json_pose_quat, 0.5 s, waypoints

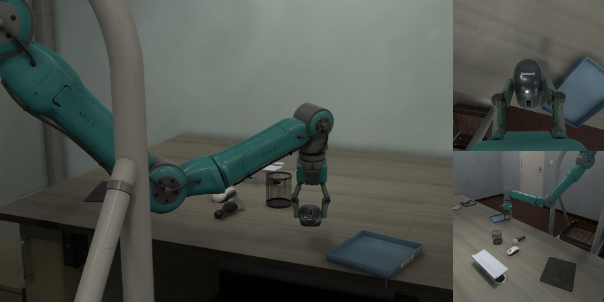R 814 -462 81, 11 4 -99, 26 -96 -1, 55. Camera -604 -766 588, 91 33 -24, 34 -94 -2
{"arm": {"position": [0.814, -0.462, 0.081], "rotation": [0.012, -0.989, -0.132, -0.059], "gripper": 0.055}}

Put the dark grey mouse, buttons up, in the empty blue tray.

{"arm": {"position": [0.789, -0.582, 0.069], "rotation": [0.008, -0.989, -0.132, -0.059], "gripper": 0.045}}
